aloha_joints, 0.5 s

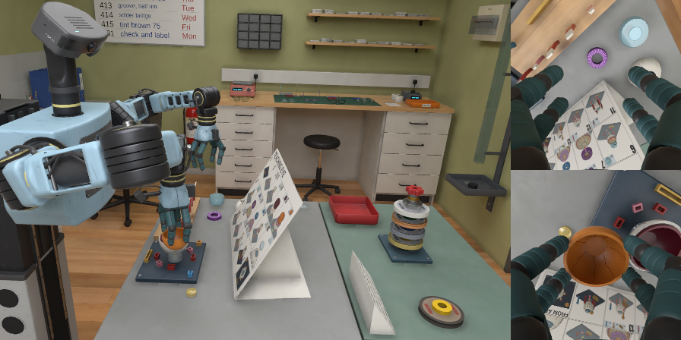R joints 112 28 -106 129 102 -75 -18, 304 -46 146, 0 -1 -100, -43 90 -1, 49, tips 19 -32 130, 19 33 131, -19 35 131, -19 -34 131. L joints 135 92 -120 131 -82 102 90, 338 344 199, 0 0 -100, 65 76 1, 60, tips 19 38 131, 19 -38 131, -19 -38 131, -19 37 131. Torso joints 728. Base. Camera 493 -916 638, 1 94 -34, 100 0 3
[2.349, 1.613, -2.103, 2.287, -1.437, 1.774, 1.562, 0.54, 0.019, 0.038, 0.131, 0.019, -0.038, 0.131, -0.019, -0.038, 0.131, -0.019, 0.037, 0.131, 1.952, 0.487, -1.842, 2.258, 1.778, -1.306, -0.322, 0.44, 0.019, -0.032, 0.130, 0.019, 0.033, 0.131, -0.019, 0.035, 0.131, -0.019, -0.034, 0.131, 0.728, 0.000, 0.000, 0.000]

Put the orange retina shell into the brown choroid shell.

[2.349, 1.611, -2.103, 2.288, -1.435, 1.772, 1.565, 0.54, 0.019, 0.038, 0.131, 0.019, -0.039, 0.131, -0.019, -0.038, 0.131, -0.019, 0.037, 0.131, 1.917, 0.162, -1.788, 2.074, 1.801, -1.272, -0.179, 0.30, 0.019, -0.023, 0.129, 0.019, 0.016, 0.127, -0.019, 0.019, 0.128, -0.019, -0.017, 0.127, 0.728, 0.000, 0.000, 0.000]
